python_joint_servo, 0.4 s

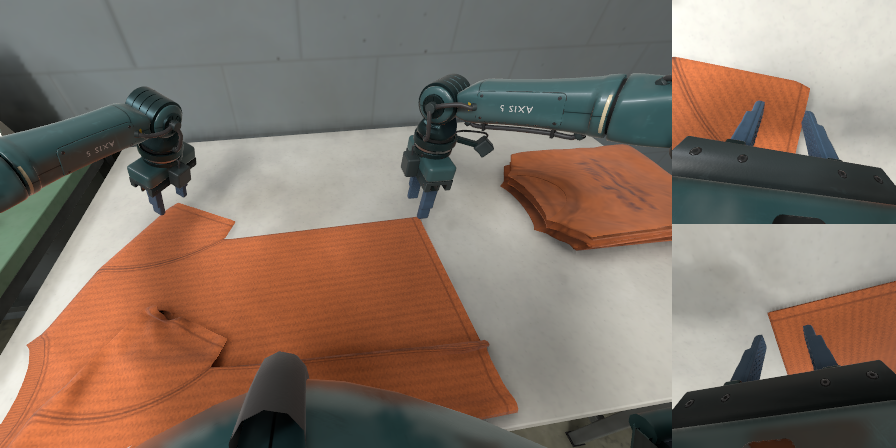R joints 96 38 -110 78 -81 75 -52, 545 -243 867, 0 1 -100, -100 0 0, 49. L joints 84 23 -93 54 -110 83 -89, 638 251 858, 16 27 -95, 84 -54 -1, 50. Torso joints 356. Base. Head -9 46. Camera 109 -12 1285, 69 -10 -72, -15 -99 0
right.servo_j([1.672, 0.671, -1.920, 1.361, -1.421, 1.306, -0.914])
right.gripper.move(0.049)
left.servo_j([1.459, 0.406, -1.617, 0.948, -1.919, 1.446, -1.553])
left.gripper.move(0.050)
torso.move(0.356)
base.move(0.000, 0.000, 0.000)
head.move(-0.150, 0.800)

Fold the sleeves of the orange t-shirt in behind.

right.servo_j([1.678, 0.674, -1.916, 1.367, -1.420, 1.314, -0.911])
left.servo_j([1.466, 0.410, -1.614, 0.957, -1.917, 1.455, -1.551])
torso.move(0.330)
head.move(-0.148, 0.802)
